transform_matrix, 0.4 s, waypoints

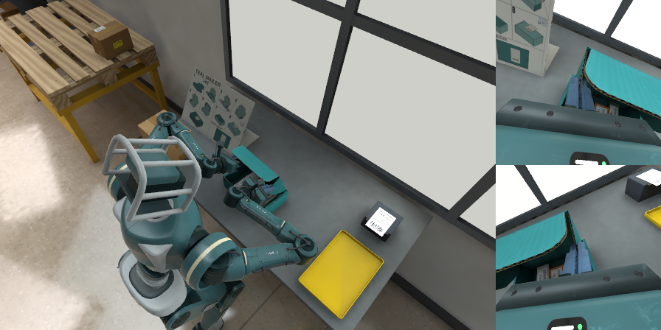R 448 -114 173, 86 -15 -49, -20 -98 -6, 2. L 465 96 174, 86 9 -50, 14 -99 6, 2. Base. Camera -117 -547 1234, 43 43 -79, 70 -71 -1
right matrix: 0.467 -0.201 0.861 0.448 -0.150 -0.978 -0.146 -0.114 0.871 -0.061 -0.487 0.173; gripper: 0.002
left matrix: 0.492 0.136 0.860 0.465 0.123 -0.989 0.086 0.096 0.862 0.064 -0.503 0.174; gripper: 0.002
base: 0.000 0.000 0.000

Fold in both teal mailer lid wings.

right matrix: 0.558 0.179 0.811 0.458 0.152 -0.982 0.112 -0.135 0.816 0.061 -0.575 0.180; gripper: 0.020
left matrix: 0.562 -0.251 0.788 0.476 -0.195 -0.966 -0.168 0.114 0.803 -0.059 -0.592 0.177; gripper: 0.019
